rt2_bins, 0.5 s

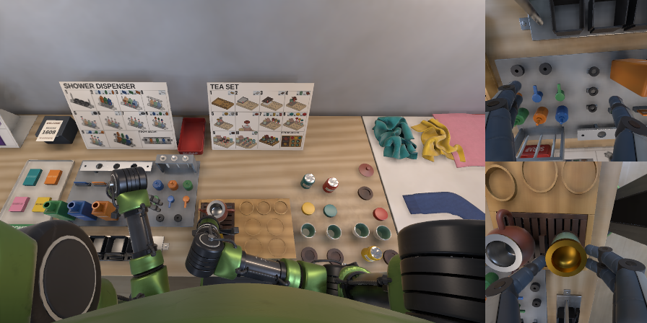R 220 96 914, 0 -1 -100, -99 -13 0, 56, tips 0 -37 145, 12 36 147, -12 35 146. L 342 372 917, 0 -1 -100, 17 99 -1, 126, tips 0 75 145, 12 -74 146, -12 -74 146. Base. Head 0 62. Camera 96 1 1694, 47 0 -88, 0 -100 0

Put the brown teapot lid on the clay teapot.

0 128 128 129 128 128 128 108 128 123 128 128 133 128 128 134 128 128 128 128 128 128 128 0 128 128 128 128 128 128 128 128 128 128 128 128 128 128
